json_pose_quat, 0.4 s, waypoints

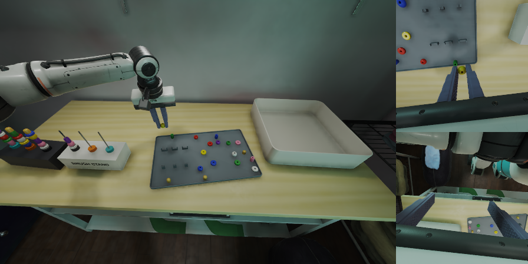R 201 -280 355, 0 0 -100, 0 100 0, 128. L 570 198 126, 21 5 -98, -26 97 -1, 19. Base. Camera 152 9 505, 71 8 -70, 11 -99 0
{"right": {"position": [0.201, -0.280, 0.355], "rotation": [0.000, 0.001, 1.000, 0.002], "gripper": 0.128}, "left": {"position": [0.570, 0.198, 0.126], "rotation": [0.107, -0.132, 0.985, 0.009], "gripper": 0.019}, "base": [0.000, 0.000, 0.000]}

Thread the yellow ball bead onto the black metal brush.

{"left": {"position": [0.538, 0.285, 0.155], "rotation": [0.103, -0.132, 0.986, 0.012], "gripper": 0.000}}
